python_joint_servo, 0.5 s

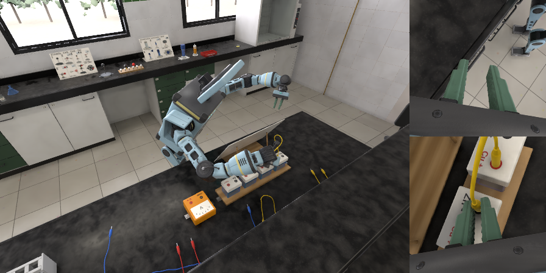R joints 104 37 -51 75 100 -93 -51, 609 -195 111, 2 60 -80, 100 -2 1, 10. L joints 127 62 -85 73 123 -98 -81, 541 392 125, -5 -54 -84, -99 12 -1, 26. Torso joints 377. Base. Camera 658 -1062 956, -36 69 -63, 90 44 -3
right.servo_j([1.822, 0.647, -0.882, 1.313, 1.749, -1.629, -0.899])
right.gripper.move(0.010)
left.servo_j([2.210, 1.077, -1.477, 1.266, 2.140, -1.705, -1.405])
left.gripper.move(0.026)
torso.move(0.377)
base.move(0.000, 0.000, 0.000)

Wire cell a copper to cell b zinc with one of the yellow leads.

right.servo_j([1.825, 0.646, -0.881, 1.308, 1.749, -1.634, -0.900])
right.gripper.move(0.028)
left.servo_j([2.209, 1.077, -1.478, 1.265, 2.140, -1.705, -1.406])
